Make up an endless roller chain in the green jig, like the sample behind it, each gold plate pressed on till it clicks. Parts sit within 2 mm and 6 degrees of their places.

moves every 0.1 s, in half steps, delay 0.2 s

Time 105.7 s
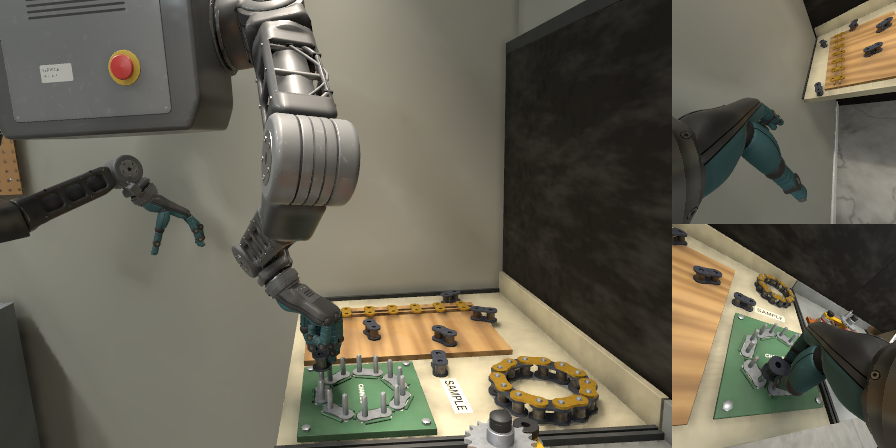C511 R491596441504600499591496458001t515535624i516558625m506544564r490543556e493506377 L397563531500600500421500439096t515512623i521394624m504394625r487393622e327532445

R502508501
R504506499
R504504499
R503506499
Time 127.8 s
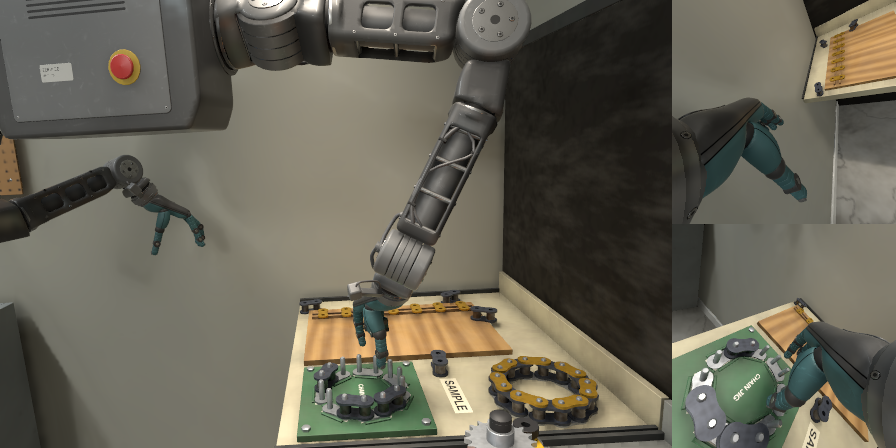C511 R510594442500600505471495596045t515506624i515588626m506543574r490540566e559467426 L397563531500600500421500439096t515512623i521394624m504394625r487393622e327532445

R461502618498556499500
R461502618498556499500
R461500618498556499500
R461500618497556501500
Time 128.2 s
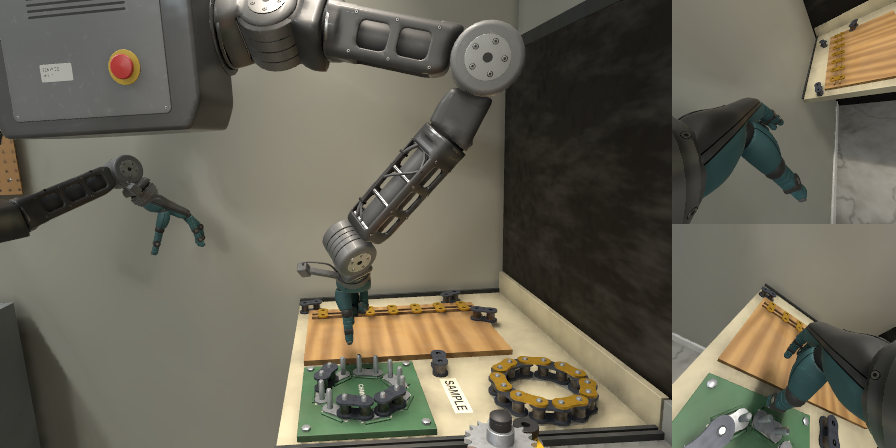C511 R501594468502600504513496599045t515506624i515588626m506543574r490540566e555478421 L397563531500600500421500439096t515512623i521394624m504394625r487393622e327532445

R461500618499556502500
R461502618500556500500e406632527
R460502617500556500500e394626551
R461500620500556500500e384612569
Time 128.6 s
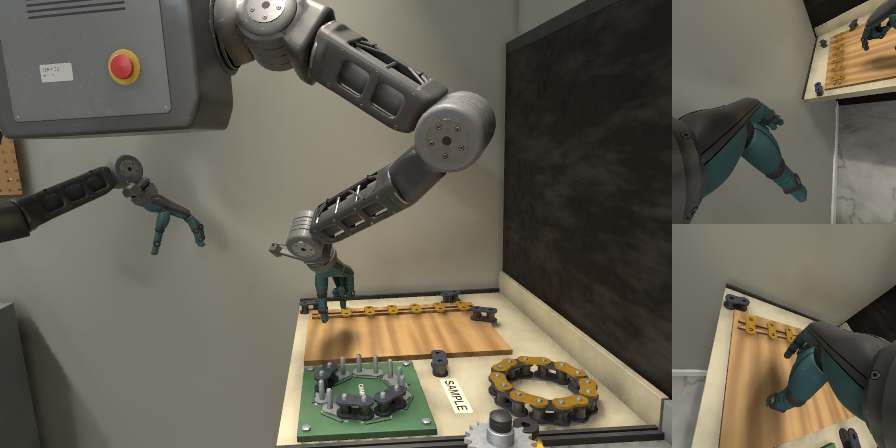C511 R493594494502600502552498585045t515506624i515588626m506543574r490540566e542504418 L397563531500600500421500439096t515512623i521394624m504394625r487393622e327532445

R461500618500556500500e379594586
R460500617500556500500e381572601
R464500608500552500500
R469504593502544501500
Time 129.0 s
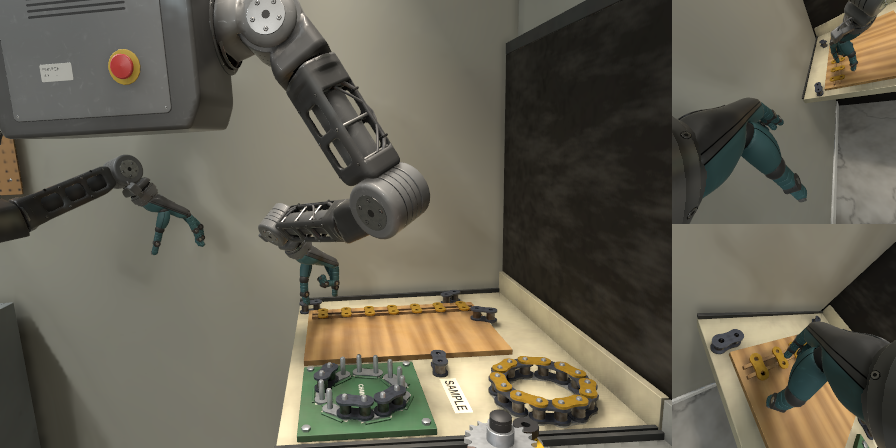C511 R485594519501600500582499557045t515506624i515588626m506543574r490540566e518528432 L397563531500600500421500439096t515512623i521394624m504394625r487393622e327532445

R478516564502530501500
R486524540500518500500
R494524519500510500500
R500520506
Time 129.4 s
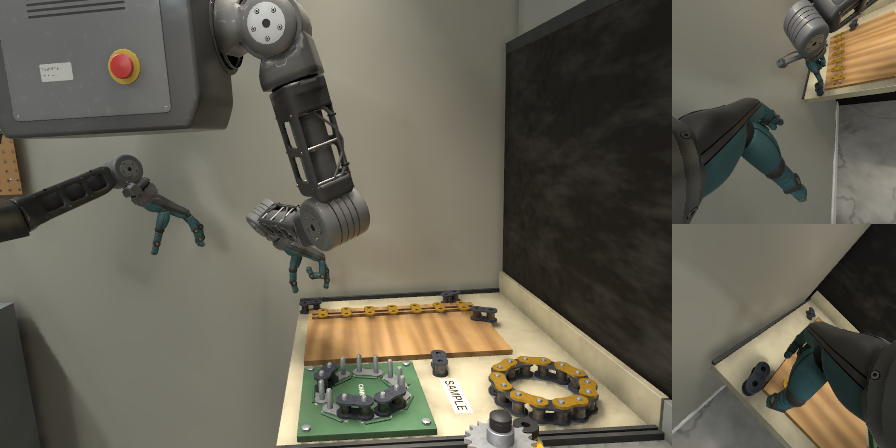C511 R478595539500600500596500527045t515506624i515588626m506543574r490540566e497535452 L397563531500600500421500439096t515512623i521394624m504394625r487393622e327532445

hold
R501504498
hold
hold
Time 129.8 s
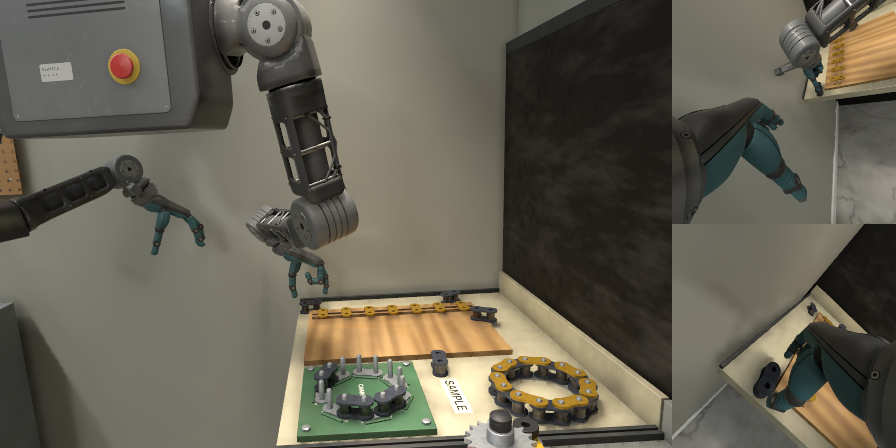C511 R477599541500600499597500523045t515506624i515588626m506543574r490540566e493536455 L397563531500600500421500439096t515512623i521394624m504394625r487393622e327532445

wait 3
R501512498502500501500
R501524498
R501530498
R502532501
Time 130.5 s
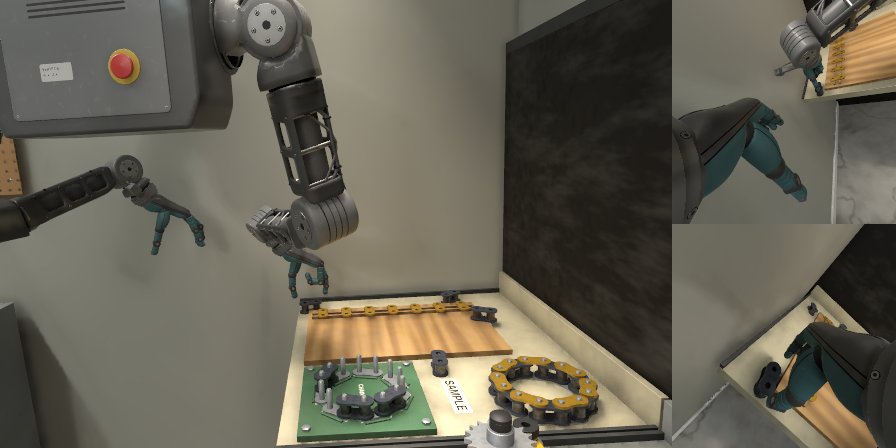C511 R477600541500600500597500523045t515506624i515588626m506543574r490540566e493536455 L397563531500600500421500439096t515512623i521394624m504394625r487393622e327532445

R502530501
R500526500
R500518500
R500512500
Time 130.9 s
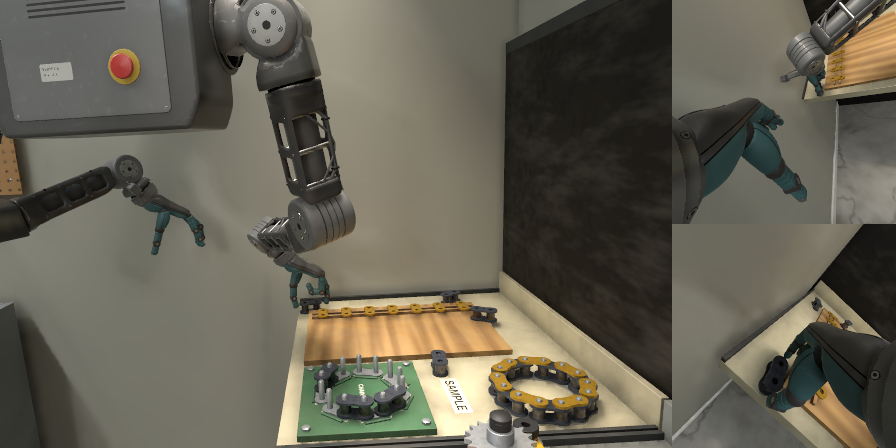C511 R477607541500600500597500523045t515506624i515588626m506543574r490540566e492536455 L397563531500600500421500439096t515512623i521394624m504394625r487393622e327532445

hold
hold
Rt500506500i500495500
Rt500512500i500489500
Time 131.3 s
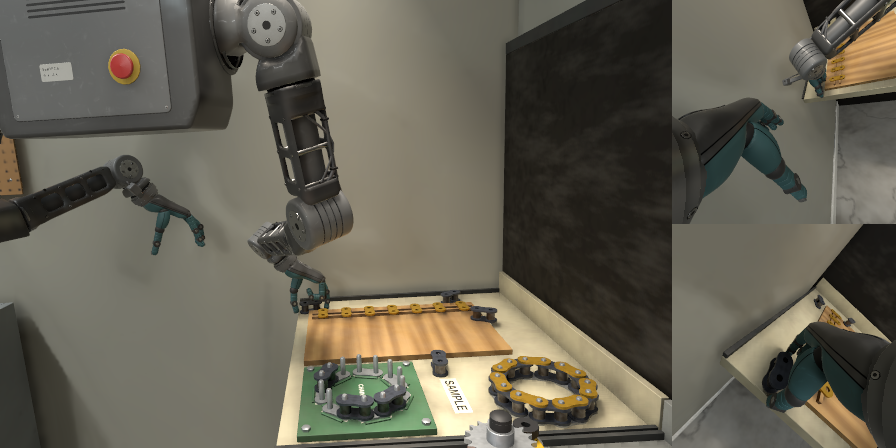C511 R477610541500600500597500523045t515506624i515588626m506543574r490540566e491536455 L397563531500600500421500439096t515512623i521394624m504394625r487393622e327532445

R500500500501500498500t500502500i500497500
Rt500505500i500496500m500500499r500500499
Rt500507499i501494499m500500497r500500497
Ri501492499
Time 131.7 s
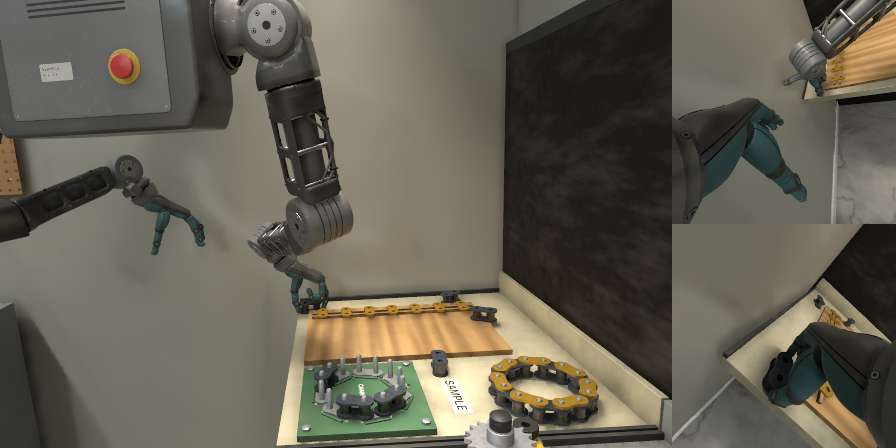C511 R477610541501600501597499523033t515513624i515580626m506543574r490540566e491536456 L397563531500600500421500439096t515512623i521394624m504394625r487393622e327532445

Rt500507499i500493499m500500497r500500497
Rt500506500i500494500m500500497r500500497
Ri500494500m500500497
R501500503t501507500i501493500m500500497r500500497
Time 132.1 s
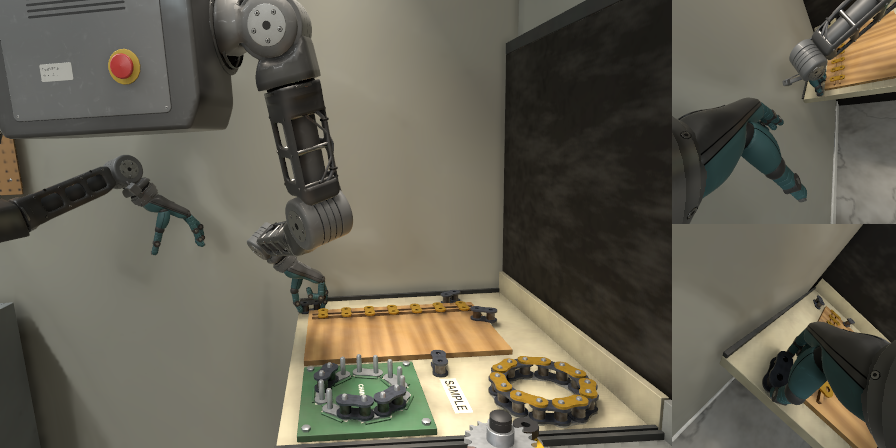C511 R477610541501600501597499523028t515517624i515577625m506544571r490540562e491536456 L397563531500600500421500439096t515512623i521394624m504394625r487393622e327532445

R501500504m500500497
R498498508
R498500508m500500497r500501498
R498500508
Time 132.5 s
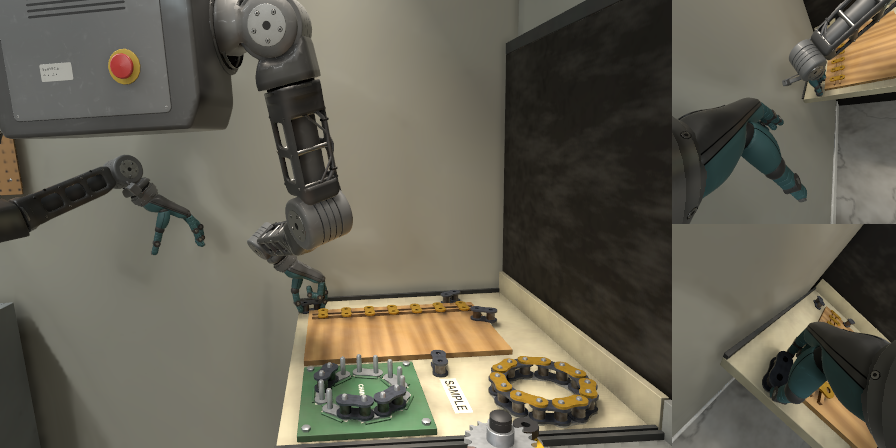C511 R477610542501600501597499523028t515517624i515576625m506544567r490540559e491536456 L397563531500600500421500439096t515512623i521394624m504394625r487393622e327532445

R500500506t500505499i500495499m500501499r500501499e506498508
Rt500502500i500498500m500500501r500500501
Rt500499500i500501500r500499501
Rt500497500i500503500r500499501
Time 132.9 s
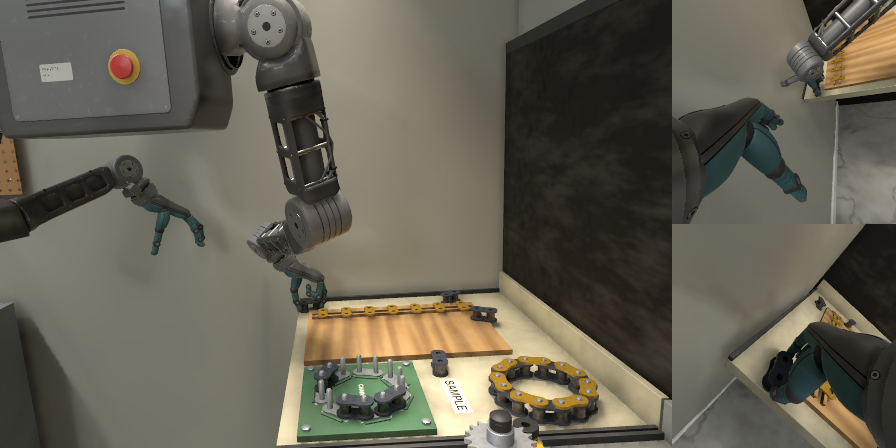C511 R477610543501600501597499523028t515517624i515576625m506544565r490541557e491536458 L397563531500600500421500439096t515512623i521394624m504394625r487393622e327532445

Rt500495500i500505500m500500501
Rt500488500i500511500m500500504r500500504
Rt500491500i500509500m500500506r500500505
Ri500505500m500500506r500500505
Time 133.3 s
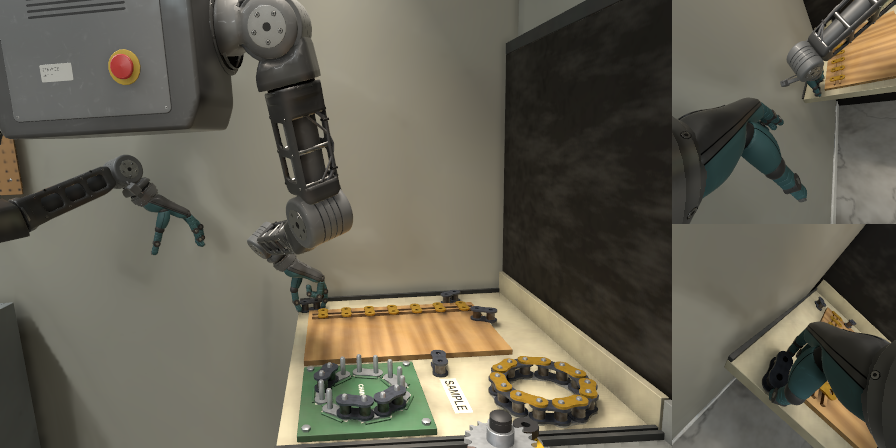C511 R477610543501600501597499523034t515513624i515581625m506544566r490540559e491536458 L397563531500600500421500439096t515512623i521394624m504394625r487393622e327532445

R500498500t500499500m500500504r500500504
R500488500
R498476499m500500501
R498468499m500500501
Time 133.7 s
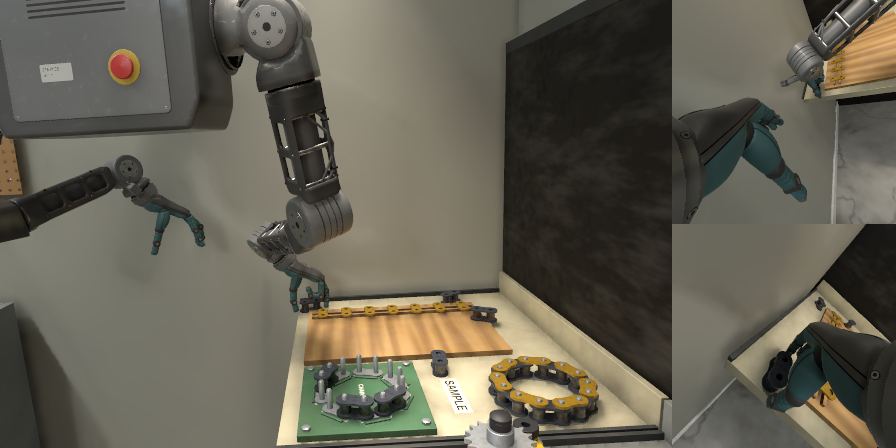C511 R477609543501600501597499523045t515505624i515588626m506543573r490540565e491536458 L397563531500600500421500439096t515512623i521394624m504394625r487393622e327532445

R498462499
R500466500
R500474500
hold
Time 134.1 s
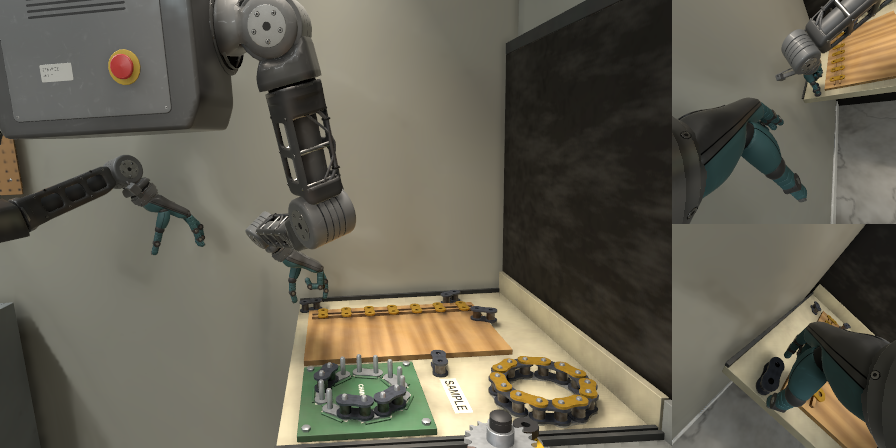C511 R477602543501600501597499523045t515505625i515588626m506543574r490540566e492536456 L397563531500600500421500439096t515512623i521394624m504394625r487393622e327532445

R500496500
hold
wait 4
R499490502t500511500i500489500
R499482502500496500500
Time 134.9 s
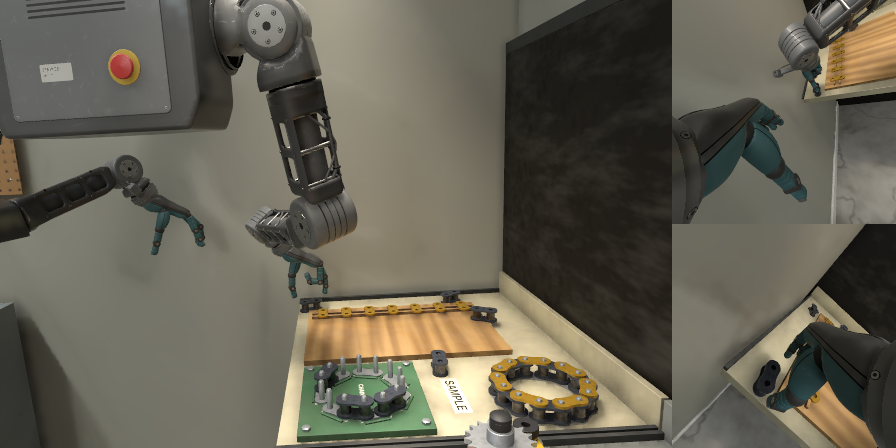C511 R477600543501600501597499523045t515505625i515588626m506543574r490540566e493536456 L397563531500600500421500439096t515512623i521394624m504394625r487393622e327532445

R501476503500486500500t500510500i500489500
R500478500500474500500t500509500
R500486500500458500500t500507500i500494500
R499496502500446500500t500499500e560486481
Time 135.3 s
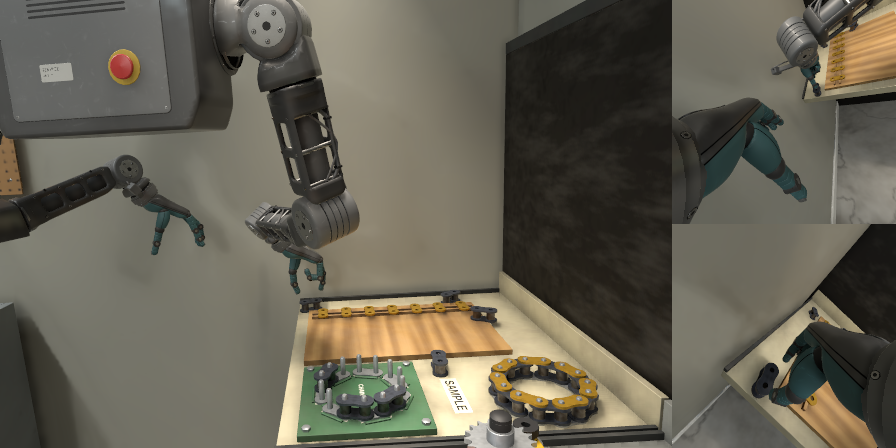C511 R477596543501600501596499528030t515516625i515577626m506543574r490540566e495535455 L397563531500600500421500439096t515512623i521394624m504394625r487393622e327532445

R501500503500440500500t501504499i501490499m500500498r500500498
R501500504500438500500t500502499i500497499m500500501r500500501
R499500502500436500500t500508499i500494499m500500499r500500499
R501500503500434500500t500501500i500503500m500500501r500500501
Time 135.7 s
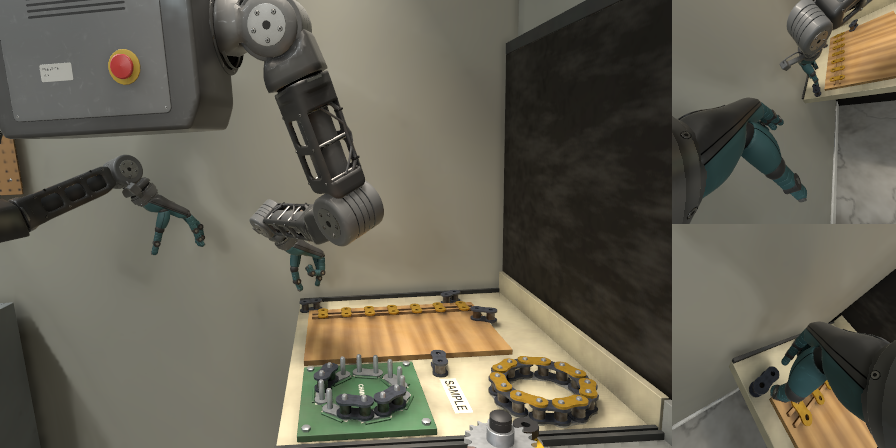C511 R477595544501600502580498560022t515520625i515571626m506543574r490540565e506533452 L397563531500600500421500439096t515512623i521394624m504394625r487393622e327532445

R501500504500436500500i500503501e570462498
R501500504499436502500
R501500504499436502500
R501500503500436500500
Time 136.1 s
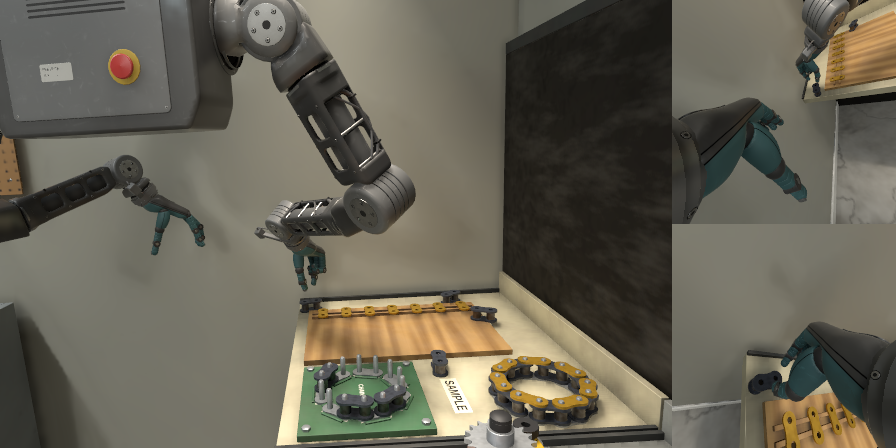C511 R477595544502600502542497591017t515524624i516569625m506543574r490540566e520526449 L397563531500600500421500439096t515512623i521394624m504394625r487393622e327532445

R501502503500442500500
R503504505501450503500
R503514503501462503500
R502522501499476502500
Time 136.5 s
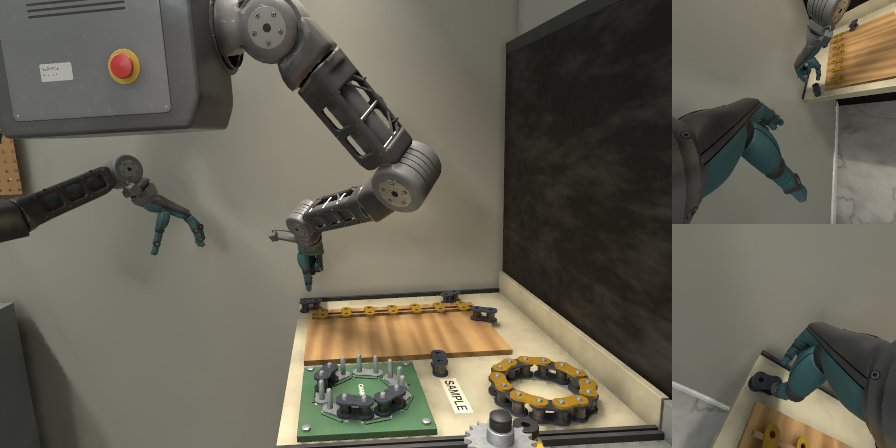C511 R476595545501600503497497600019t515523624i516571626m506543574r490540566e532518451 L397563531500600500421500439096t515512623i521394624m504394625r487393622e327532445

R498524499500488500500
R499518502500496500500
R500510500
hold
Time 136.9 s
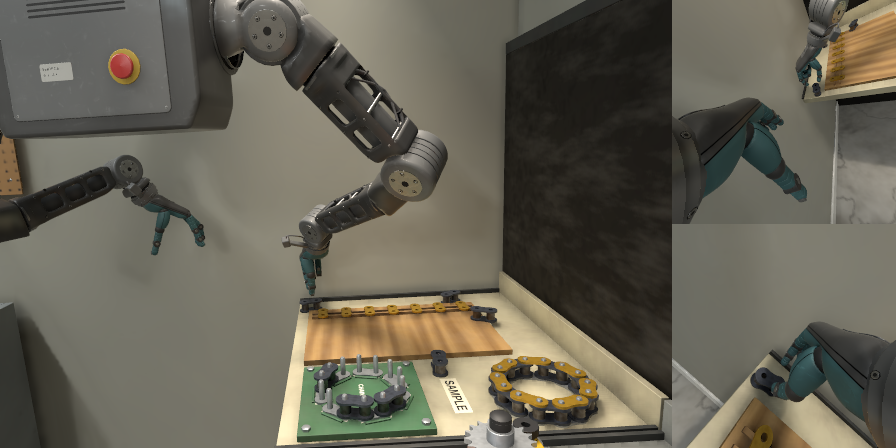C511 R477598546500600503477497597019t515523624i516571626m506543574r490540566e535515454 L397563531500600500421500439096t515512623i521394624m504394625r487393622e327532445

hold
hold
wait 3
R498512499
R499522497502502501500
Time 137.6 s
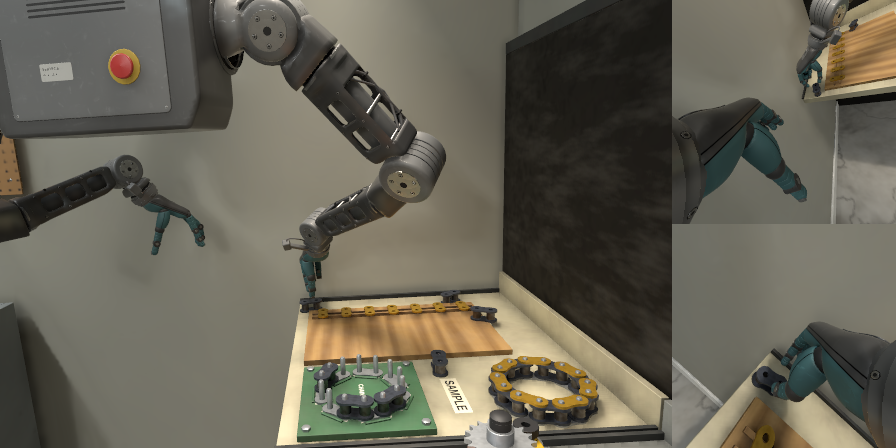C511 R477600546500600503476497597019t515523624i516571626m506543574r490540566e534515454 L397563531500600500421500439096t515512623i521394624m504394625r487393622e327532445

R497530497503502503500
R501532498
R500530500
R500526500i500498499
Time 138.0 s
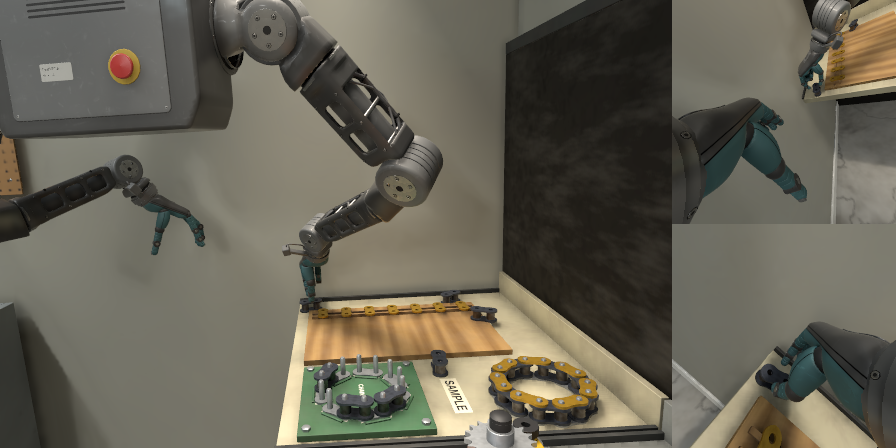C511 R476604545499600504477496597019t515523624i516571626m506543574r490540566e532517454 L397563531500600500421500439096t515512623i521394624m504394625r487393622e327532445

R500520500t500504500i500494499m500500499r500500499
R500512500m500500501r500500501e498502506
Rt500511500i500490500m500500501
Rt500503500i500497500m500500501r500500501
